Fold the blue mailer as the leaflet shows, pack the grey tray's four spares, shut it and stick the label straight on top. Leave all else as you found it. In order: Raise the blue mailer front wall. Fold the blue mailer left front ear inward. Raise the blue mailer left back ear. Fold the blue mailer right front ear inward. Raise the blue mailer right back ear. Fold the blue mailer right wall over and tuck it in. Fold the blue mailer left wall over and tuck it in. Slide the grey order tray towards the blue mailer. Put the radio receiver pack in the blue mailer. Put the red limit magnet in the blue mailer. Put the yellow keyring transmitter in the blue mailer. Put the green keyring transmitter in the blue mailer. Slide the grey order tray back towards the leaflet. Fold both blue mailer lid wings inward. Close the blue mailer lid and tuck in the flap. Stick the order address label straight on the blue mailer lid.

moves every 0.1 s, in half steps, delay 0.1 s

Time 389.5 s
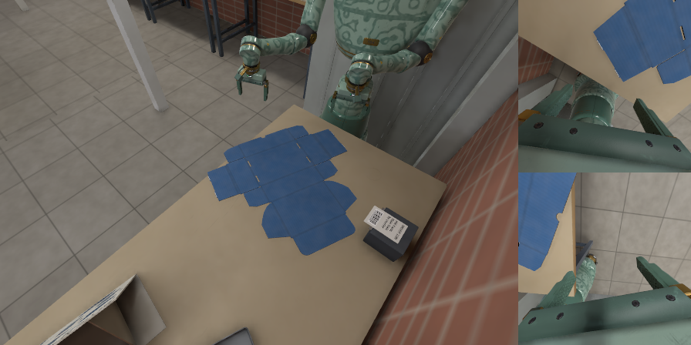C555 R491680482500600499407500536110e549635526 L589683456500600501407500537110e654635488

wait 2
R497500500500496503500
R494502500503490506500
R493504499506484511500
R489504497509478514500
R486504495510472518500
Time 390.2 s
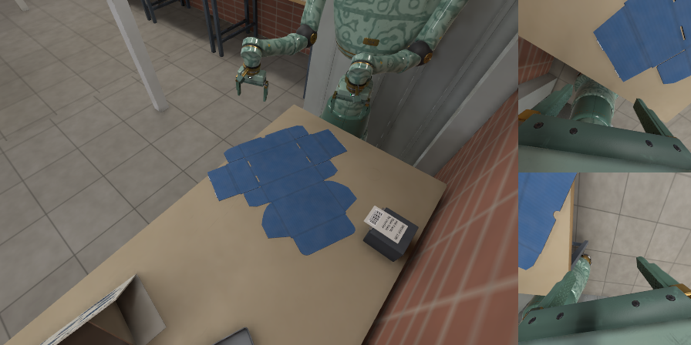C555 R490681482493600503404492525110e549636526 L589683456500600501407500537110e654635488

R480504492513466524500
R479504488515458528500e503504511
R476502479516452532500e502504513
R477498469517444534500e503504511
R478494459520436536500e504506513
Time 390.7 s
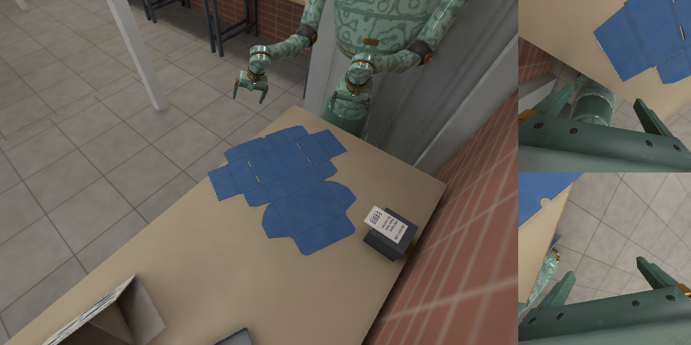C555 R484682478468595508405469489110e550636528 L589683456500600501407500537110e654635488

R481490448522422541500e500506520
R488488435527408543500e493506527
R500488428533396543500e482504536
R516498429540388542500e470504546
R534508433547380543500e461502554
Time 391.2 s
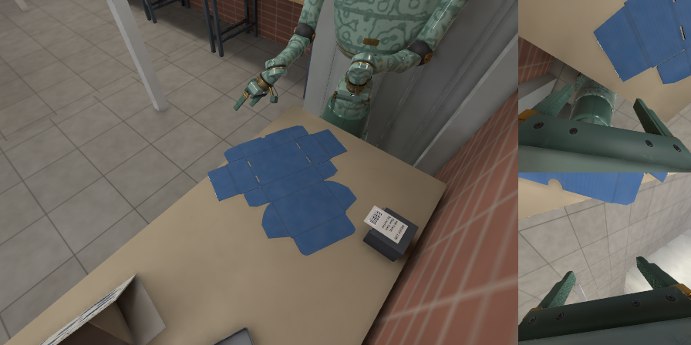C555 R482679462436576490459455421110e548637533 L589683456500600501407500537110e654635488

R546514439553374549500e454498559
R544504437552374559500e453492554
R537482433542382569500e455488543
R533462429528392575500e461486532
R539452429519398578500e464486526
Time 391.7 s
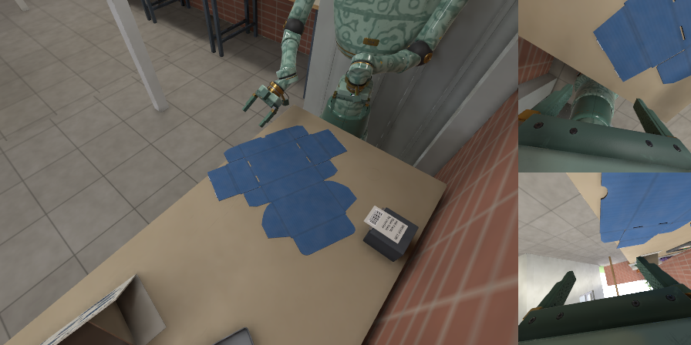C555 R492678445436553445567505426110e537636545 L589683456500600501407500537110e654635488

R554452436517400580500e464486523
R574460447517400583500e465486522
R591472463514400586500e465484522
R607488484512398588500e465482522
R619504507510398588500
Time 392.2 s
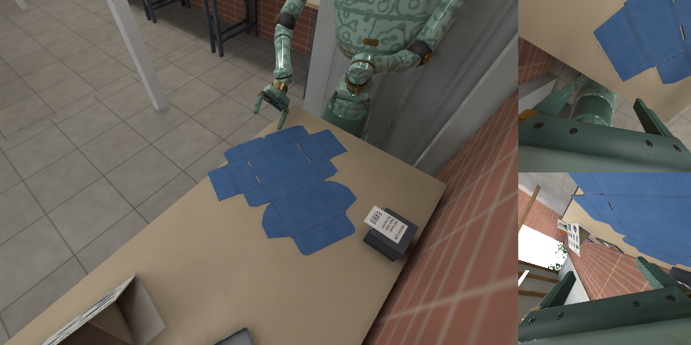C555 R510669431476528407571571503110e528632551 L589683456500600501407500537110e654635488

R622518532504396585500
R620536558503394581500e471478519
R616548585500392575500e469476517
R609546600495390568500
R603534606492390554500
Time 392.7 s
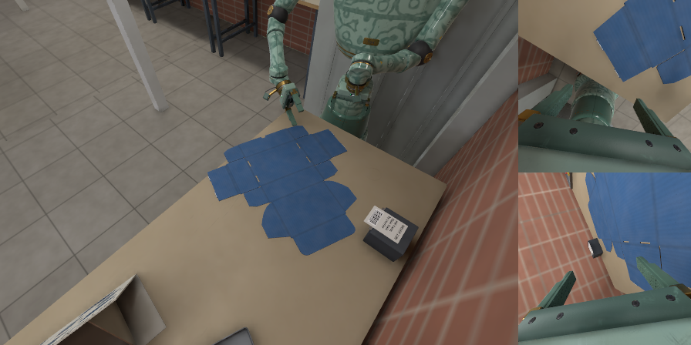C555 R544679448547539420474592529110e518625557 L589683456500600501407500537110e654635488

R602510596492394537500
R601480579495398523500
R594456564499402516500
R576444557502406518500
R544444546499414530500
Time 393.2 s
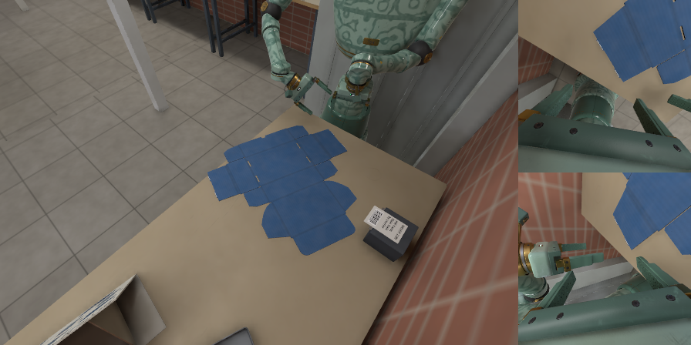C555 R569674469583553480444582484110e510619546 L589683456500600501407500537110e654635488

R513446532491424538500e465450424
R489450517486436543500e465444433
R473454507484444545500e468442441
R463458500481452546500e472444451
R458460498479458544500e475444459
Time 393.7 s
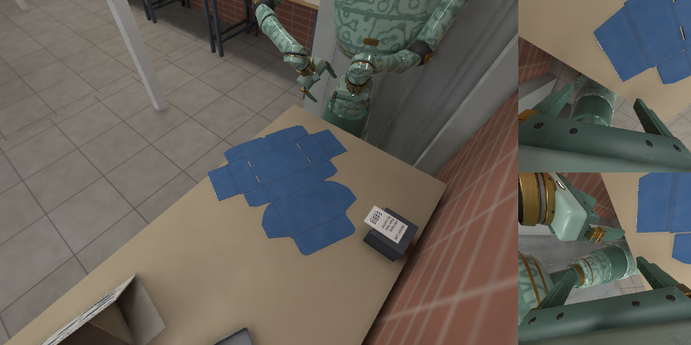C555 R566662474557581513438553442110e502606531 L589683456500600501407500537110e654635488

R455462495481464543500e478446465
R452462492484470540500e481448471
R453464491485474538500e484452473
R457466489485478536500e487456479
R462468491486482531500e490460482
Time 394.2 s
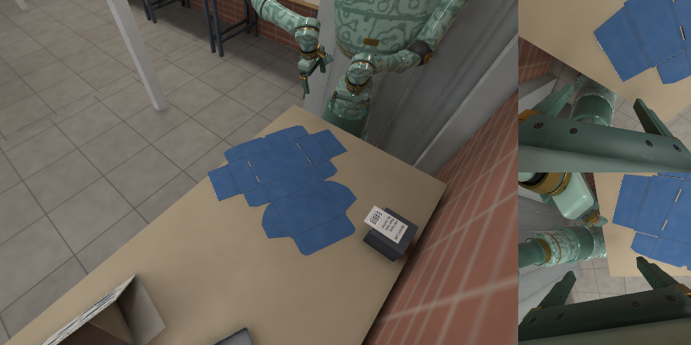C555 R554654472522597509444520420110e497593524 L589683456500600501407500537110e654635488

R466470492489484526500e491466489
R470474493490488521500e493474493
R476478493492490517500e494478494
R482484493492492514500e496480493
R487488496496496510500
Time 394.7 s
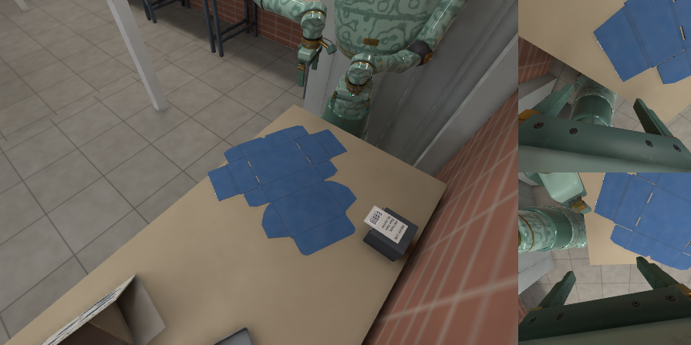C555 R547648470504600502450503413110e496587522 L589683456500600501407500537110e654635488

R493492499497498506500
hold
hold
hold
Le506498491
Le512496476
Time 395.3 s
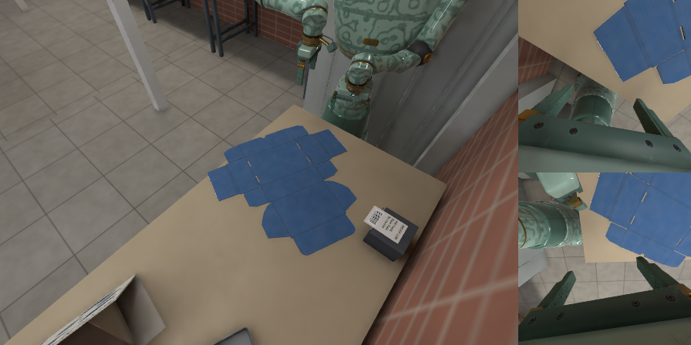C555 R545646470500600500451500413110e495585522 L589683456500600501407500537110e655635488

Le517494466
hold
L501498501
hold
hold
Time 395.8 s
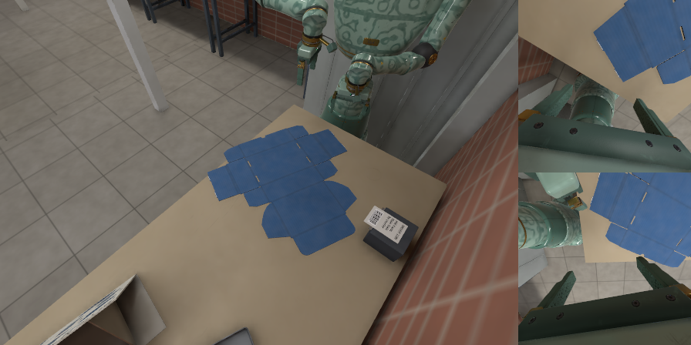C555 R545647470500600500451500413110e495585522 L589683456500600500407500537110e657635483

hold
hold
B500499501
B499496504
L500500500 B497492507
B496489511
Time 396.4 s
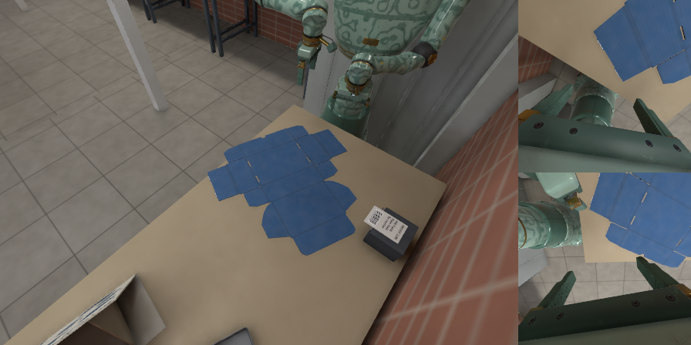C555 R545647470500600500452500412110e494585521 L589683457500600501407500536110e656635485

B495485514
B495481518
B494478521
B492475524
B491471527
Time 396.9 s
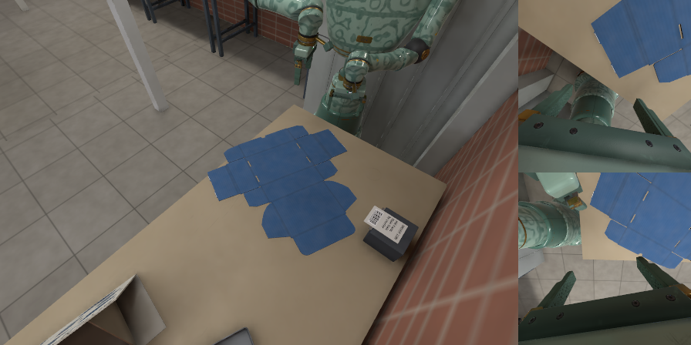C555 R541647471500600500458500409110e489585520 L586683460500600501405500530110e652635491

B491468530
B490466532
B489463535
B489460537
B489459539
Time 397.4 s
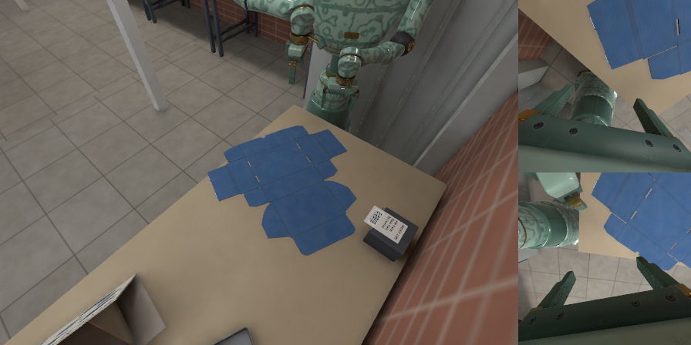C555 R534646473500600500470500405110e474585514 L580683468500600500402500518110e640635509

B488457540
B487455542
B487454543
B487453544
B487453544
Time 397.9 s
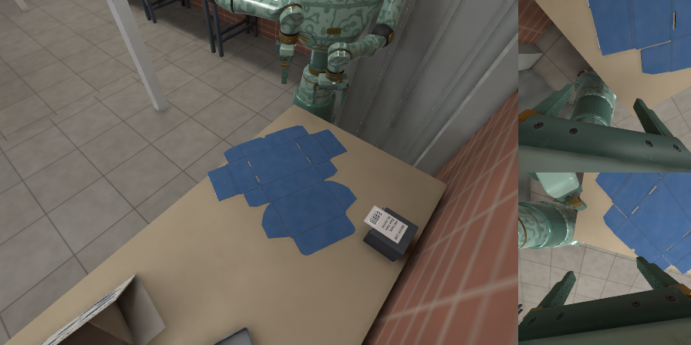C555 R525646474500600500483500401110e462585507 L571683476500600500400500504110e627635522

B487453545
B487453545
B487453544
B487454543
B487455542
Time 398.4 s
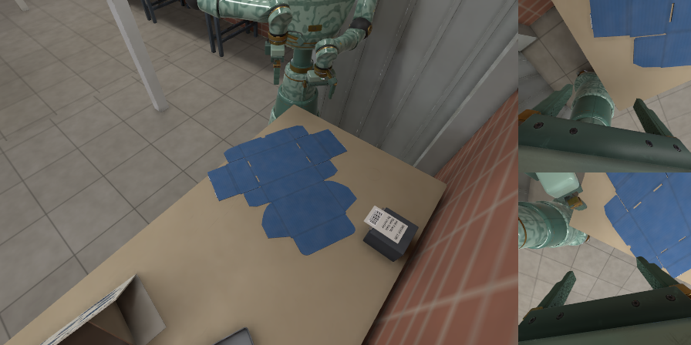C555 R514646473500600500501500400110e445585493 L559683483500600500401500486110e604635540

B488456541
B488457540
B488459538
B489462536
B490465533
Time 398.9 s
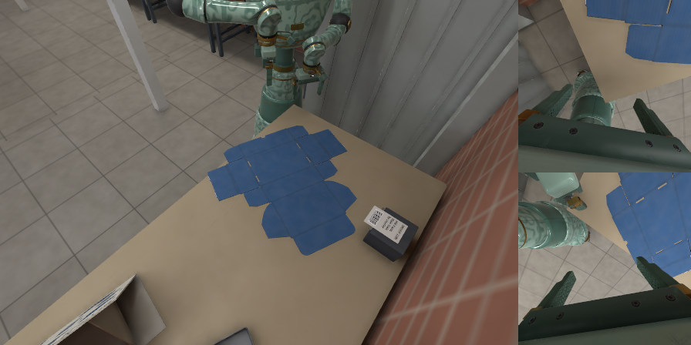C555 R506646471500600500515500401110e434585481 L549683487500600500404500472110e585635550

B490467531
B491469529
B492472526
B493476522
B494480519
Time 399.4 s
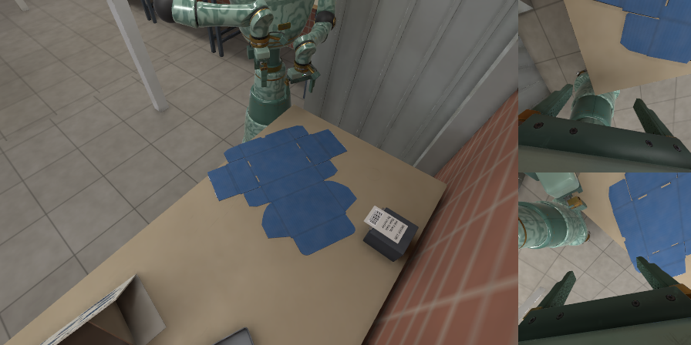C555 R500647469500600500525500403110e429585473 L542683489500600500407500463110e573635555

B495483516
B496487513
B497490509
B498494506
B500497503
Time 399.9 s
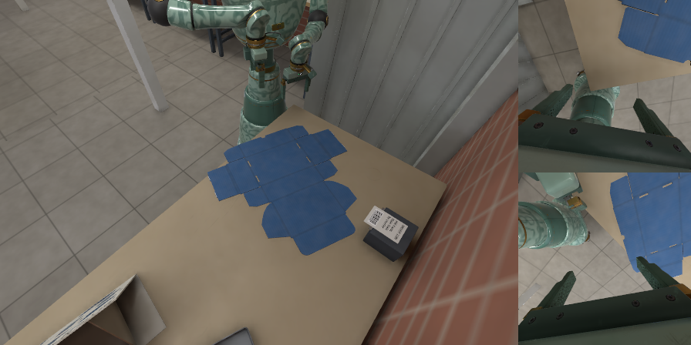C555 R497647468500600500530500404110e425585468 L538683490500600500409500458110e565635558

B502496501
B506491502
B511484505
B515478507
B519473508
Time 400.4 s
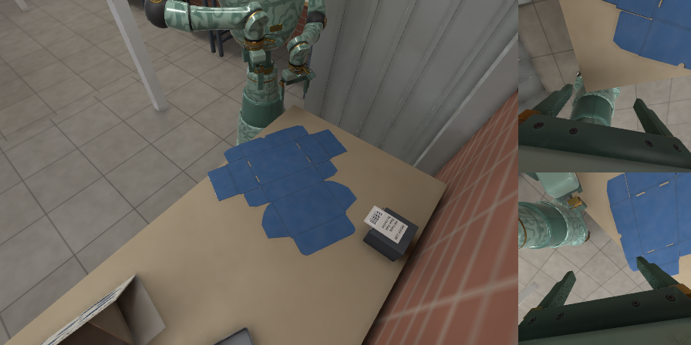C555 R496646463500600500531500405110e424585463 L536683486499600500410500457110e563635554

B522467509
B525463511
B528459512
B530456513
B531454513
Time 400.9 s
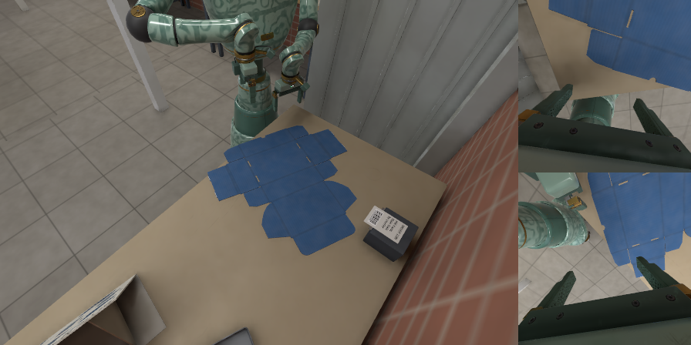C555 R487646440500600500535500406110e415585436 L526683465500600500411500454110e550635534

B532453514
B532454514
B531455513
B529456513
B527459512
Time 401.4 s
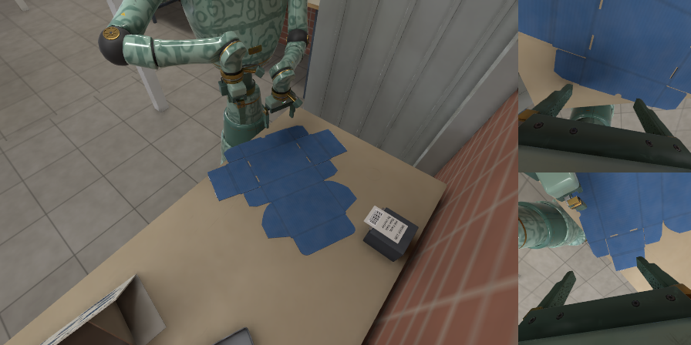C555 R480647417500600500539500408110e409585412 L518683443500600500414500450110e539635515

B525463511
B522468509
B518473508
B514479506
B510485504
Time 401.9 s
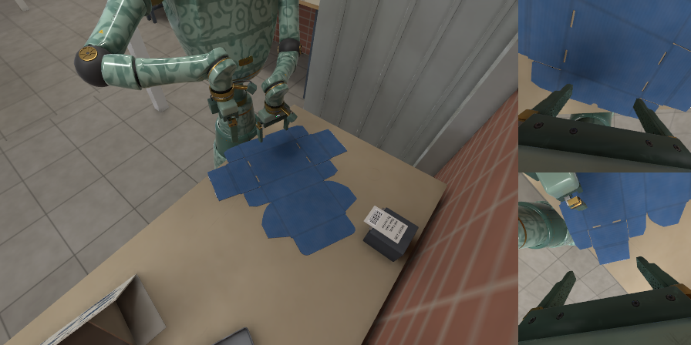C555 R474647397500600500542500409110e403585387 L511683424500600500416500446110e529635495

B506491502
hold
hold
hold
R500502502 L500498502
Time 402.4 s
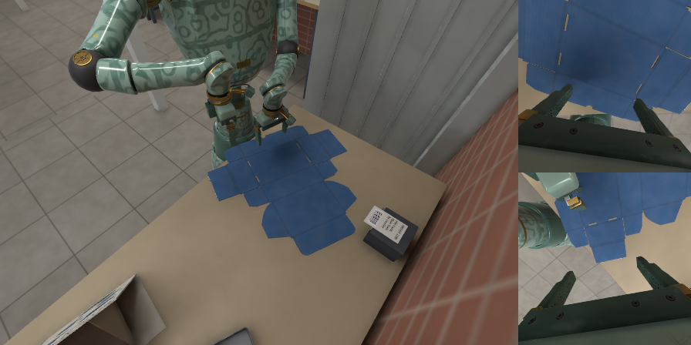C555 R474646395500600500543500410110e402585384 L511683423500600500416500446110e528635493

R500510500e500510500 Le496510499
R500520500e500520498 L500498500e494522499
R500526500e501528496 L500498500e490532497
R500528500e501532496 Le486534496
R500530500e500532498 L500500500e486532496
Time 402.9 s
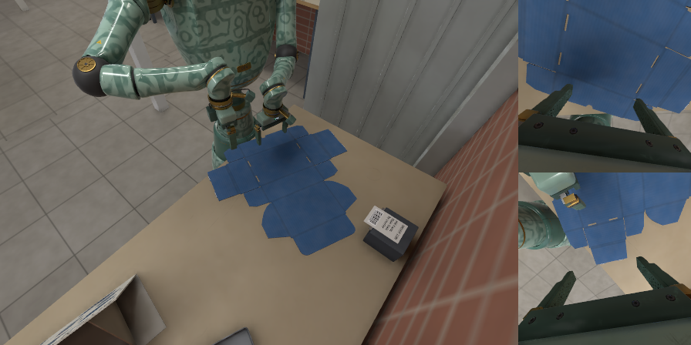C555 R474652395500600500543500410110e402590384 L511683423499600500416500446110e526640493

R500526500e500528498 Le486528496
R500518502e500520498
hold
hold
hold
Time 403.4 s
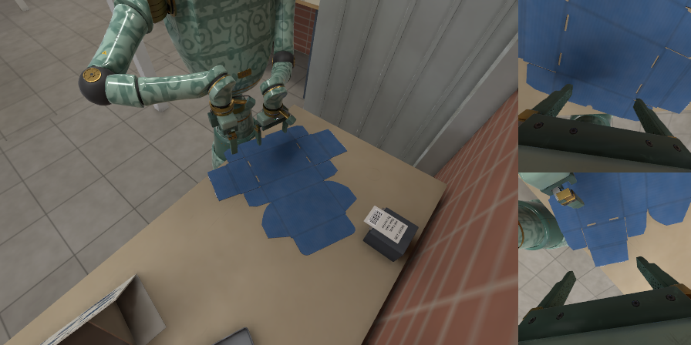C555 R474656395500600500543500410110e403594383 L511683422499600500416500446110e524645492

hold
hold
L528488514500532500500
L555476526500564500500
L570470533500578500500
L570468533500578500500e580494520
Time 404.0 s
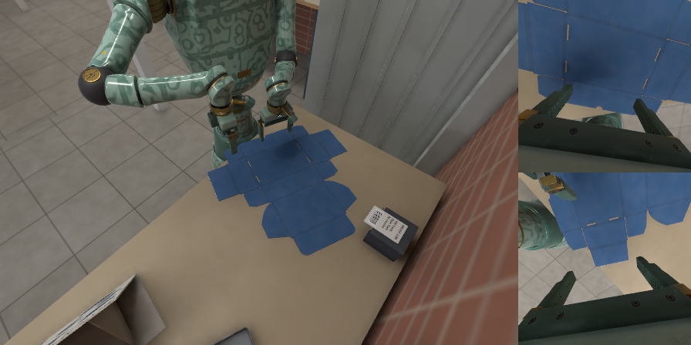C555 R474656395500600500543500410110e403594383 L516681425500600500406500466110e528645494

L570468533502578498500e619478516
L570470535502578498500e643458515
L572470535502578500500e643442517
L572468535502578502500e618440524
L570468535502578500500e580456530
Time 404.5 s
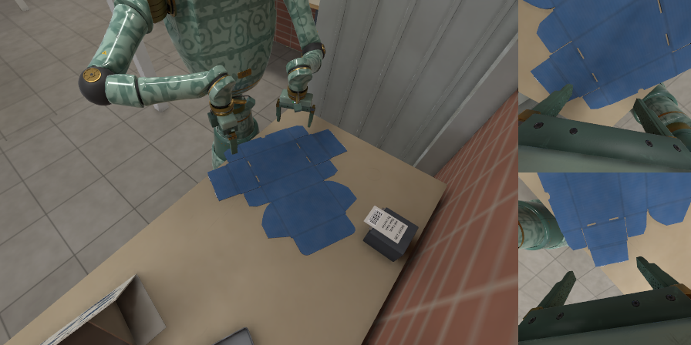C555 R474656395500600500543500410110e402594383 L536672434501600499409501542110e564635501

L568468534502578500500
L568470534502578500500e557464537
L566470532502572500500
L541480520502544500500
L515492506500516500500
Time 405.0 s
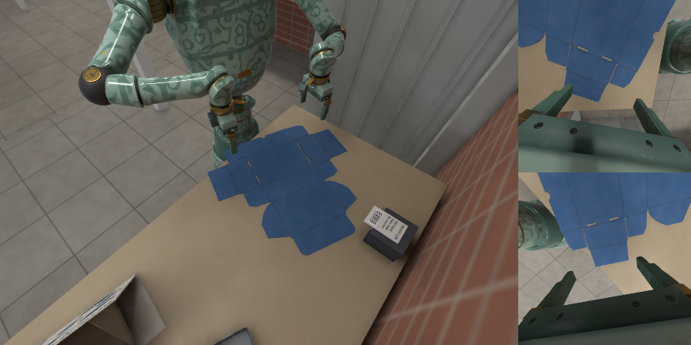C555 R474656395500600500543500410110e402595383 L554664443500600500456500590110e576627510

L500500500
hold
R500500500
R500510500e500504498 L500510502e527480496
R500526500e501516494 L500526502502500500500e548470491
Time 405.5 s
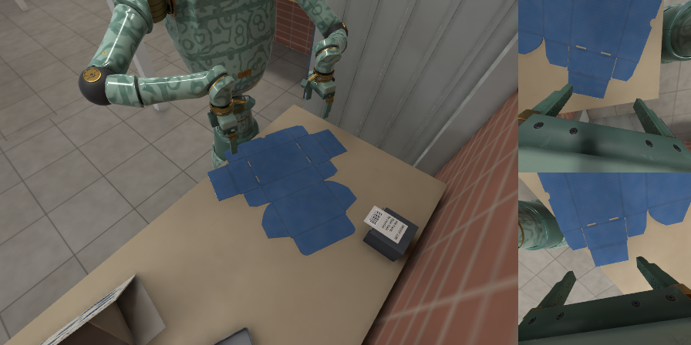C555 R474656395500600500543500410110e403595383 L554664443500600500458500591110e578626510

R500542500e503532494 L502542500e552478490
R500552500e503542494 L502552500e542492490
R500552500e501542494 L500552502e531504493
R498544500e501538492 L500546502e524512491
R498540502e501538492 L500540500e522514491
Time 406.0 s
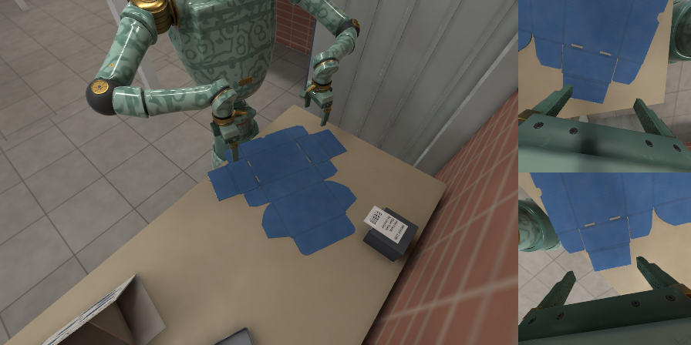C555 R474667395500600500543500410110e403603382 L554675443500600500458500591110e587624508

R500538500e501538492 L500538500e522512489
R502530500e503532490 L500530502e522508489
R500514502e501518490 L500514502e520498489
Le513492494
hold
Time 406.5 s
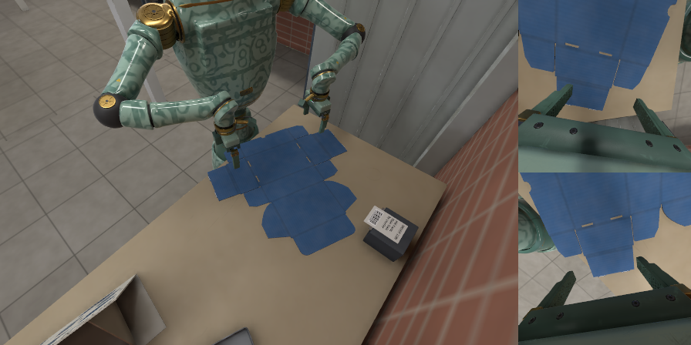C555 R474676395500600500543500410110e403611380 L554683443500600500459500591110e593625505

hold
hold
R537528497503500496470 L457520514500498500460
R574552495503500490500 L415536526500498500460
R592564493506500489500 L394544533500500500460
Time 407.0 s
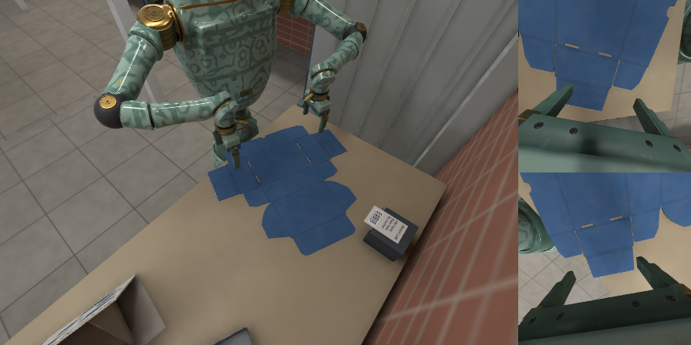C555 R476677395501600500542500409108e406612379 L551685444500600500458500591095e592626504

R592562493506500489500 L396544533500500502460
R592562495504500488500 L396544533500500502460
R590562495504500488500 L396542533500500500470
R584562494504502488500 L400542532
R574560495502502488500 L413544527
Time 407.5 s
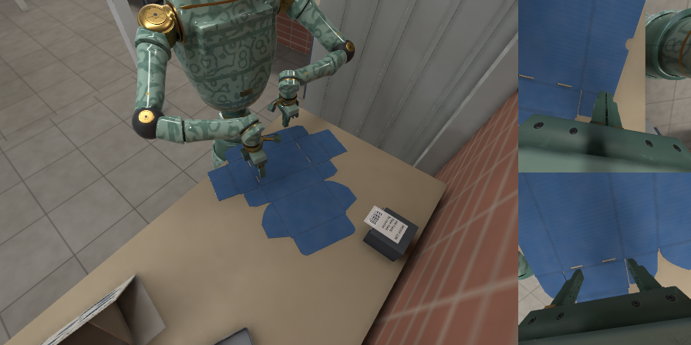C555 R500694393510599506543501410080e424625382 L524696452500600500457500591000e582639496

R553556498501500492500 L438546521
R531550498501500494500 L464546513
R512538500 L483536506
R502524500 L495524503
R498516500
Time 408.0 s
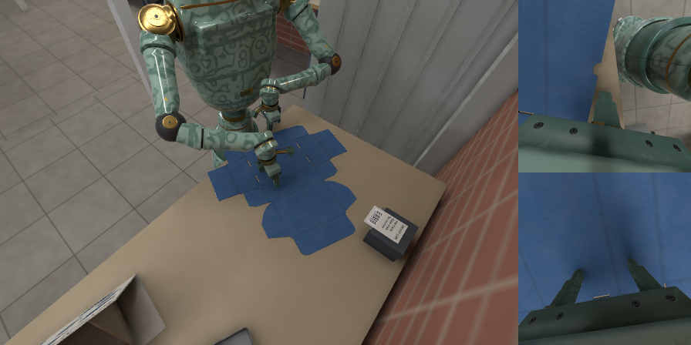C555 R512707392516598507542500409080e434634388 L509708457501600500458500591000e571649495

L502504500
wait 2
R500516500
R500518500 L502502498
L503502496
R498518502 L505500493
L505502491
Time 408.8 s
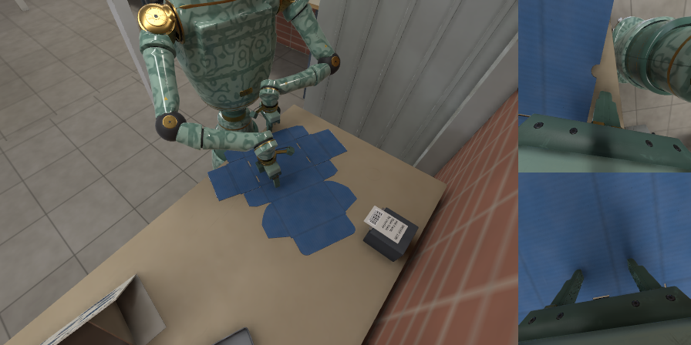C555 R513707392516598507542500409080e434634388 L509709457500600500458500591000e572649495

L506502489
L506502487
L508502487
R499518504 L508502487
L506502489
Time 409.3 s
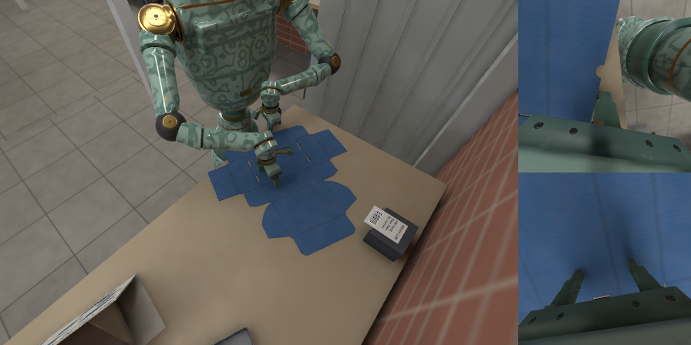C555 R513707392516598507542500409080e434634388 L510709455500600500458500591000e572648494

L506502487
L506502487
L506500487
L508496487e499502504
L509484483
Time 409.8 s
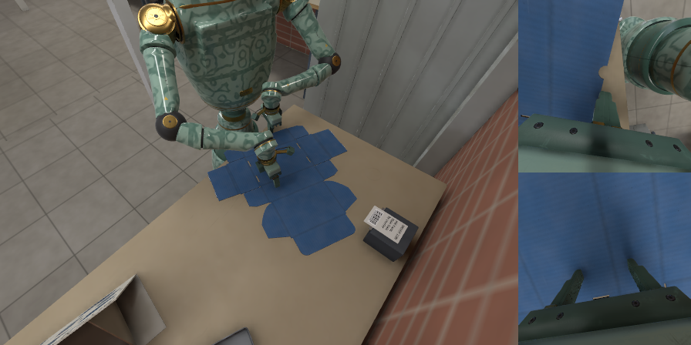C555 R513707392516598507542500409080e434634388 L511709454500600501458499591000e572648494

L509470481
L507462477496500499500
L508462475
R497518506 L511462469
L511464465
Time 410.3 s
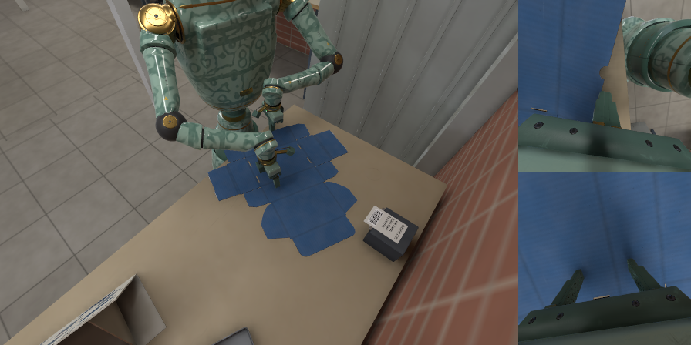C555 R513707392516599507541500409079e434634388 L512701452500600502458498591000e574644490

L514468462
L514472460
L517476456
L519484454
L518492458498500502500
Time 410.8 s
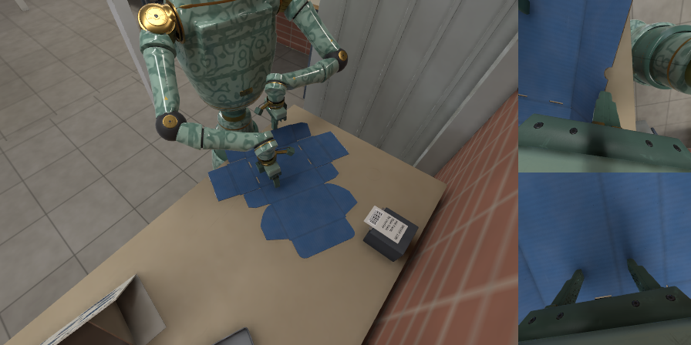C555 R513707392516598507542500409079e434634388 L515694444500600501458499591000e575639485

L520494461497500504500
L518498458495500505500
L518502458495500507500
L520508459495500509500
L520514461494500511500
